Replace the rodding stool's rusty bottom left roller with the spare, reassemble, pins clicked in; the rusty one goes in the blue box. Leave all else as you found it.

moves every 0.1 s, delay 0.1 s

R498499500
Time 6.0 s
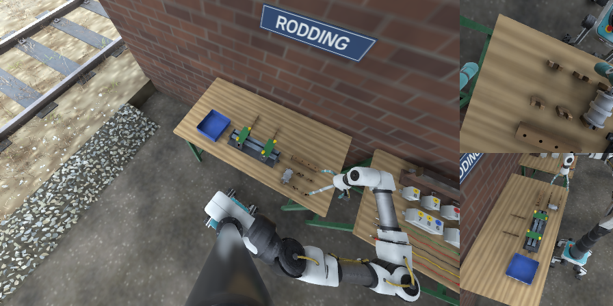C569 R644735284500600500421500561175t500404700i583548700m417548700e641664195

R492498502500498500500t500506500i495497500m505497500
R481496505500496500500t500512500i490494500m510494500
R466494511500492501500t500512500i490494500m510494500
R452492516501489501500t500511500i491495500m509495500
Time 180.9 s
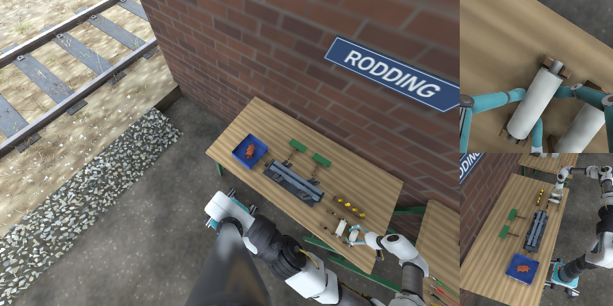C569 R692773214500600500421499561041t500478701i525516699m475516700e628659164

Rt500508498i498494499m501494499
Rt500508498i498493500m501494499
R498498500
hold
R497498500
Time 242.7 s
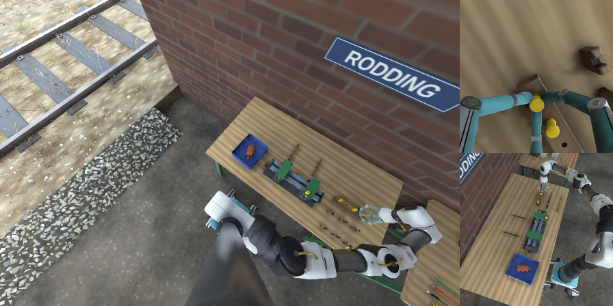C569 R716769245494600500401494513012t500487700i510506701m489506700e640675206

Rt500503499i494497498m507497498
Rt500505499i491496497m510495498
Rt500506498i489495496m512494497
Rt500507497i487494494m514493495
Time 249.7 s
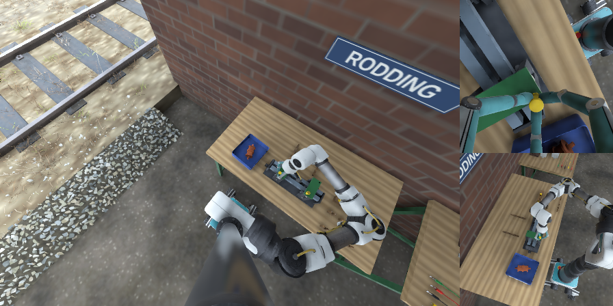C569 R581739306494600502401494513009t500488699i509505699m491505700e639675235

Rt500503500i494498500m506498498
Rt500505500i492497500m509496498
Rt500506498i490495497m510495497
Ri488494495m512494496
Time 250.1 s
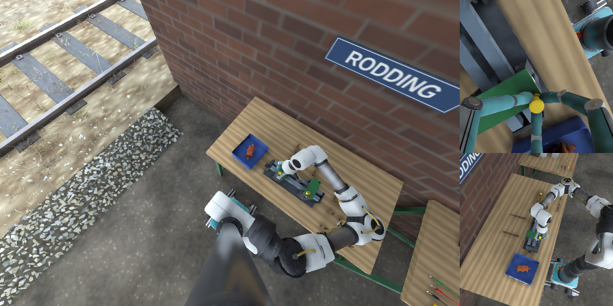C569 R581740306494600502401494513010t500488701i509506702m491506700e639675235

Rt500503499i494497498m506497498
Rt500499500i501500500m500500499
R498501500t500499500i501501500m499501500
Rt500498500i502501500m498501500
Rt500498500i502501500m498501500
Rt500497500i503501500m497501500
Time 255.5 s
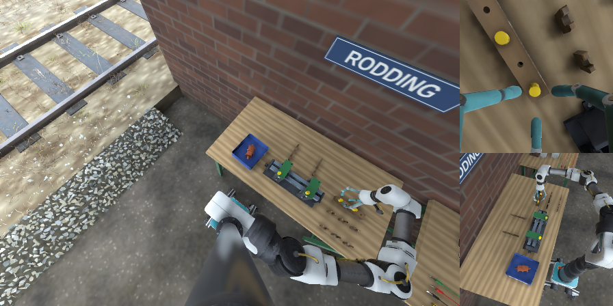C569 R686761268494600501401494513039t500473698i522512698m478513698e640671195

R498524500t500497501
R498516500
R498508499i501501500
hold
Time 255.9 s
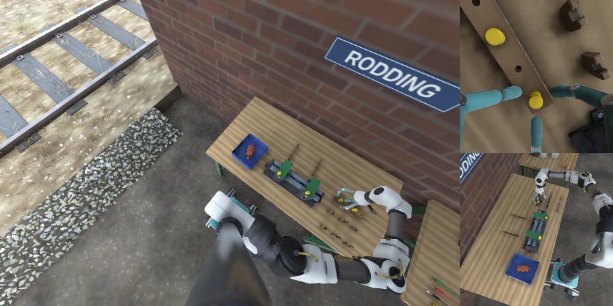C569 R686768268494600501401494513046t500470699i525514699m474514699e639673196

hold
hold
Rt500512500i490494500m510494500
Rt500518500i483490500m517490500
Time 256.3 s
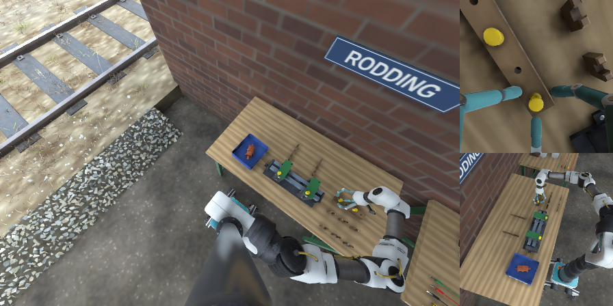C569 R686769267494600501401494513043t500472699i524514699m476514699e639673196

Rt500517500i483490500m517491500
hold
Rm504498500
Rt500504499i494496499m506497499
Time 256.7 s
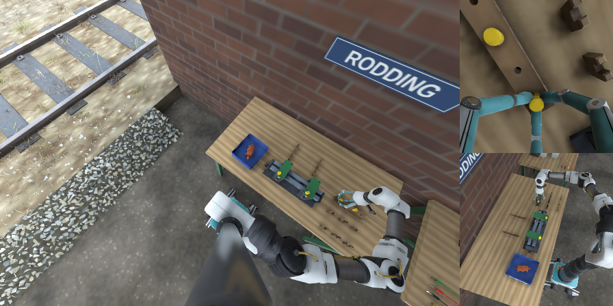C569 R686769267494600501401494513012t500487700i510506700m490506700e639673196

Rt500505499i491495498m509495498
Rt500506498i489494497m511494497
Rt500507498i487493496m513493496
Rt500509497i485492494m514492494
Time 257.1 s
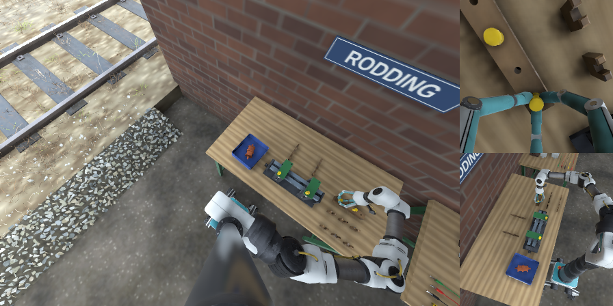C569 R686769267494600501401494513010t500488700i509505701m491505701e639673196

Rt500510497i484491493m515491493
hold
hold
R498490500t500502500i498499499m502500499
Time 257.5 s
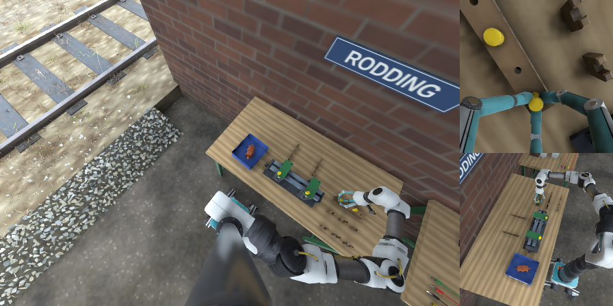C569 R686769267494600501401494513009t500488700i509505701m491505700e639673196

R498482500t500503499i497499498m503499498
R499475500t500504498i495498496m505499496
R498472500t500506497i492497495m508497496
R498471500t500507497i490495495m509495496
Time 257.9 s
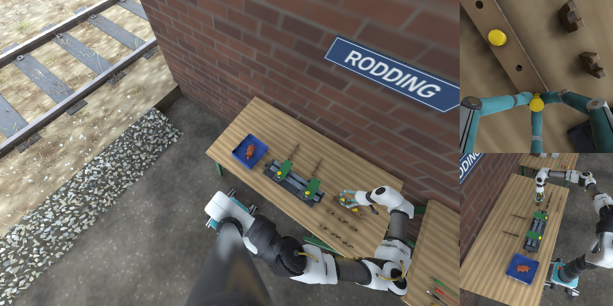C569 R686762267494600501401494513010t500488699i510506699m491506699e639671195

R496470502i488494496m511493497
R487469506e502488498
R474469511
R460469517
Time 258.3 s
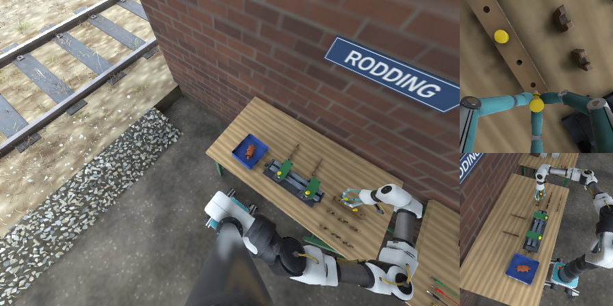C569 R683753269494600501401494513009t500489699i509506699m491506700e640667193

R451470522
R446471525
R444472526
R443473526
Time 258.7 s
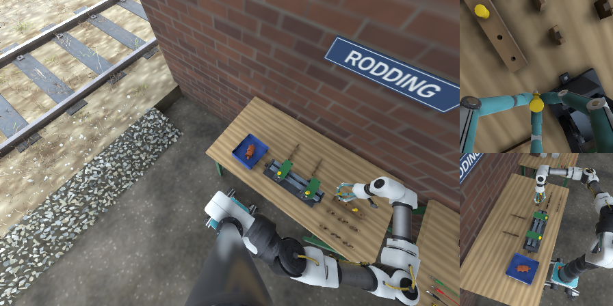C569 R667743277495600501401495513009t500489699i509506699m491506700e640665192

R443473525
R445474525
R448475523
R456480519
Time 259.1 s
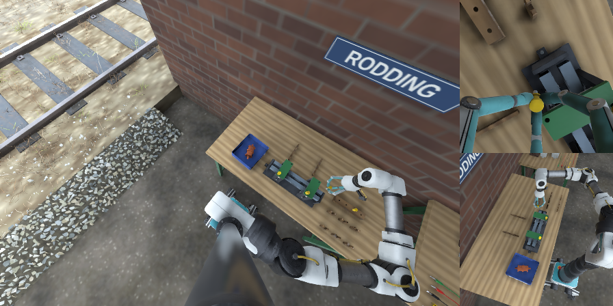C569 R649735285495600501401495513009t500489699i509506699m491506700e641664196

R466484514
R479490509
hold
hold
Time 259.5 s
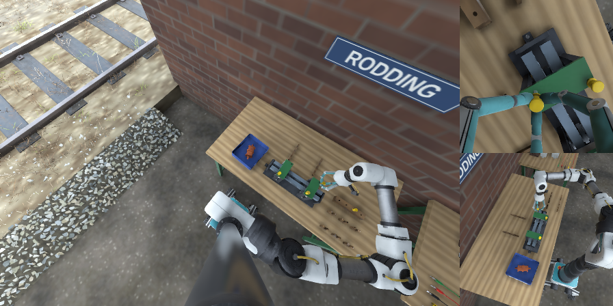C569 R641731289494600501401494513009t500489699i509506699m491506700e642664200

R498499500500500501500
hold
hold
R504502508500500499500
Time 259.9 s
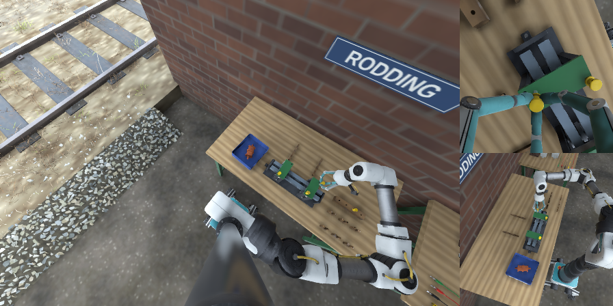C569 R641731289493600501401493513009t500489699i509506699m491506700e642664200

R509506514
R508508514
R504508508499500499500
R500508502
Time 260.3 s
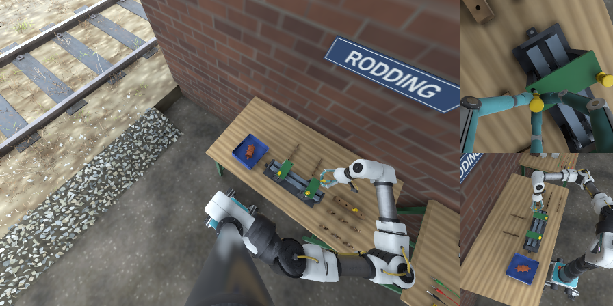C569 R643734293494600501401494513009t500489699i509506699m491506700e642665203

R499507500500500499500
R499505500
hold
hold
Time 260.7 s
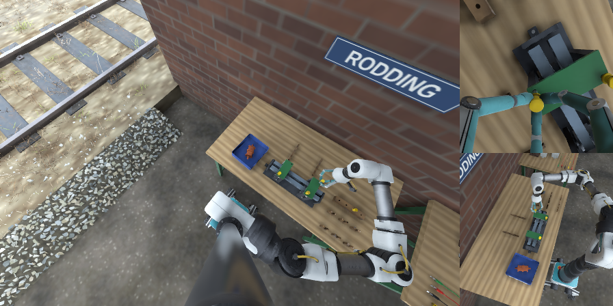C569 R644736293495600500401495513009t500489699i509506699m491506700e642666204

hold
R498503499e500498498
R498507499
R498510500
R498511500
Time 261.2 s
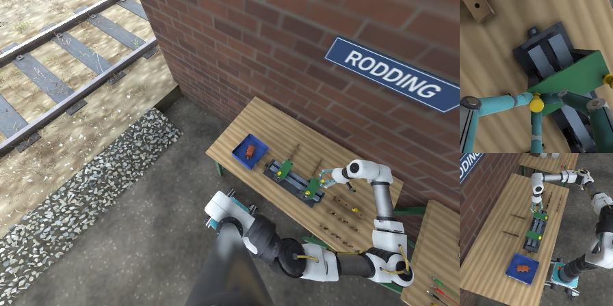C569 R644738293495600501401495513009t500489699i509506699m491506700e642666204

R499510499
R499508499t500500501i499497501m503498500
Rt500501502i498495501m504497499
Ri497493501m506495498
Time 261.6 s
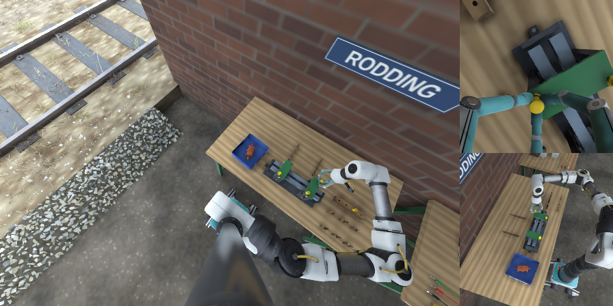C569 R644740293495600501401495513010t500488700i509506700m490506700e642667204

Rt500504501i494492499m508494497
Rt500507499i492492497m509494496
Rt500504499i496497498m504498498
Rt500500499i500501499m499501500
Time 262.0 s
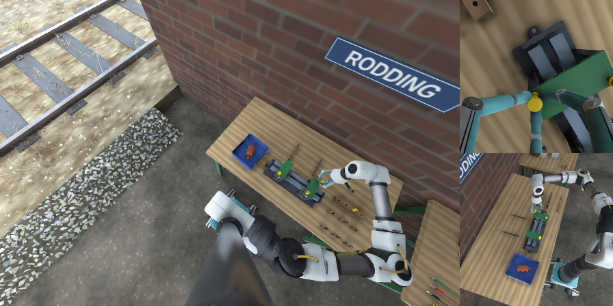C569 R644740293495600501401495513010t500486702i510504701m492504700e642667204

Rt500499499i501501500
R498501500t500498500i502501500m498501500
Rt500498500i502502500m498501500
Rt500497500i503502500m497502500
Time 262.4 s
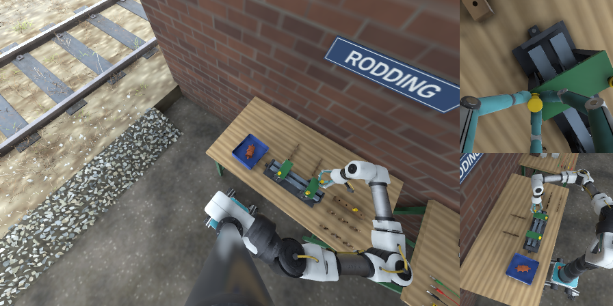C569 R644740293495600501401495513015t500484701i512506701m489506700e642667204

Rt500493499i508505499m493504500
Rt500489499i510506499m490506500
Rt500487499i512508499m487508500
Ri509506499m489507499
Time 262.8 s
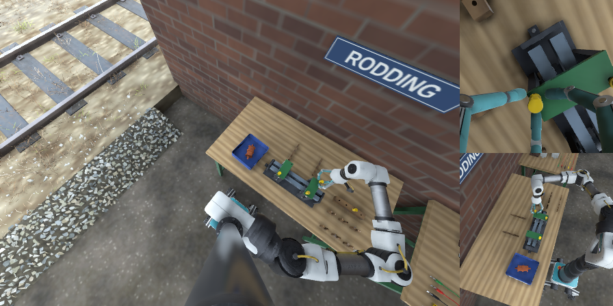C569 R644741293495600501401495513038t500472700i522512700m479512700e642667204

hold
hold
Rm499500500
hold
R498493500
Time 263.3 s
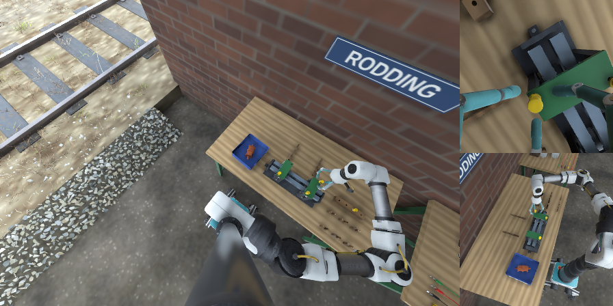C569 R644741293495600501401495513051t500468700i527516699m472516699e642667204

R498483500
R498469500
R499457500
R508460494
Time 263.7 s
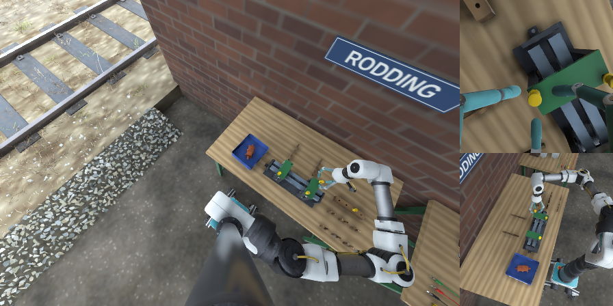C569 R644733293495600501401495513051t500468700i527516699m472516699e642664204

R523478484
R537499474
R546514468
R550521466
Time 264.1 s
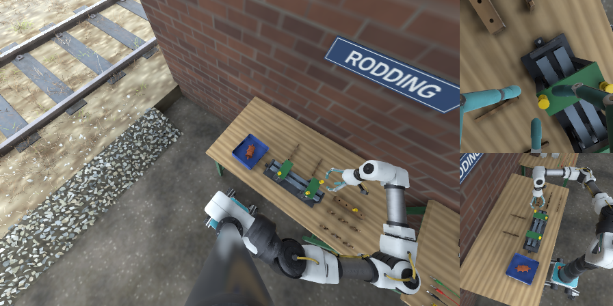C569 R654729286495600501401495513051t500468700i527516699m472516699e642663198

R550524466
R550524466
R549524466500500500500
R549524467
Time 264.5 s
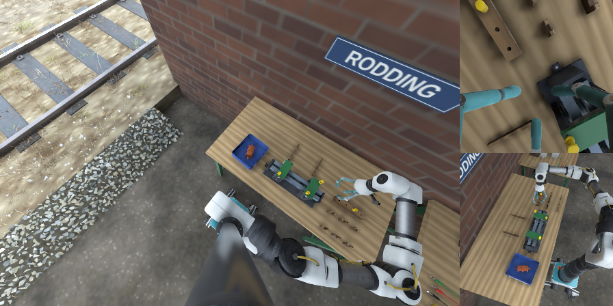C569 R673739274494600501401494513051t500468700i527516699m472516699e640664192

R549525467
R550525466
R550525466
R549523467
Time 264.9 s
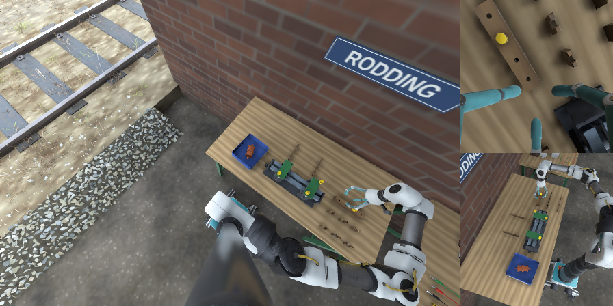C569 R688747264493600501401493513051t500468700i527516699m472516699e640666192

R547523468
R541520472
R532516477
R521510484
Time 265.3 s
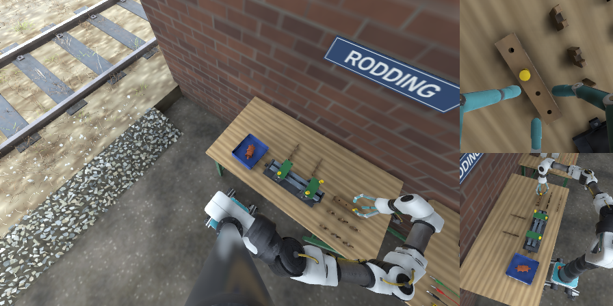C569 R704755254493600501401493513051t500468700i527516699m472516699e640668195

R510504491
hold
hold
hold
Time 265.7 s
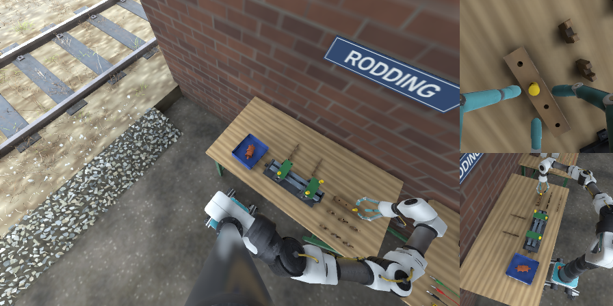C569 R706756252494600501401494513051t500468700i527516699m472516699e640669196

R499510500t500502499i498499500m502499500
R499522500t500507498i492496498m508496498
R499530500t500502500i499499500m501500500
R499530500t500508499i491495498m509495498
R498523500t500497501i503502501m497502501
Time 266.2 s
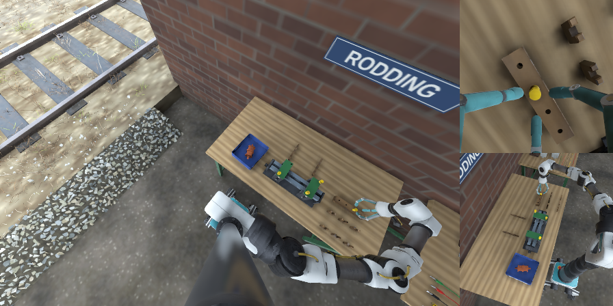C569 R706763252494600501401494513042t500472699i523513699m476514698e640672199

R498515500i503502501
R498507500
R498503500
hold
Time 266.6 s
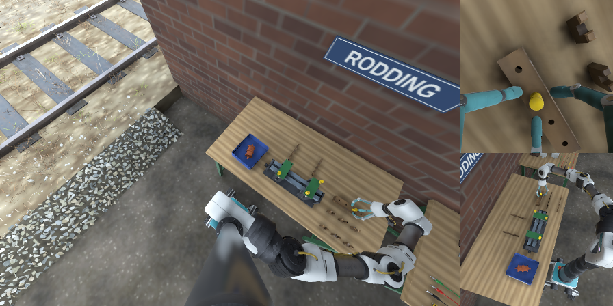C569 R706769252494600501401494513046t500470699i525515699m475515699e639674200

hold
hold
Rt500514500i490494500m510494500
Rt500518500i483490500m517490501
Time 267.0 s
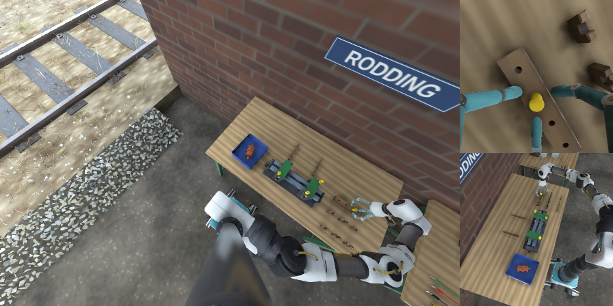C569 R706769253494600501401494513034t500478700i521512700m479512699e639674200

Rt500516500i483490500m516490500
Rm510494500
hold
Rt500503500i495497499m506497499
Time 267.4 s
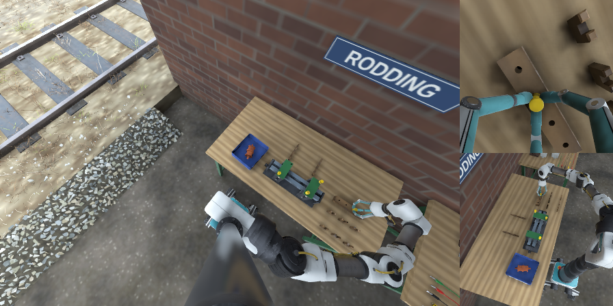C569 R706769253494600501401494513010t500488700i510506701m490505701e640674200

Rt500505499i492496498m508496498
Rt500507498i490495497m510495497
Rt500508498i488494496m512494496
Rt500509496i487493494m514494494
Rt500510496i485492493m515493493
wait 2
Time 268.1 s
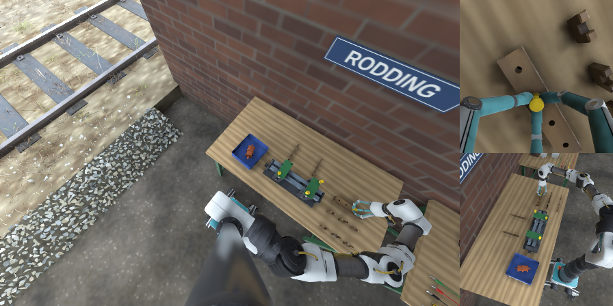C569 R706769253494600501401494513009t500489699i509505700m491505700e639674200

R498489500
R498480500t500501500i497498499m502498499e502491500
R498473499i496497498m504497499
R498470499t500502501i494496498m505496499
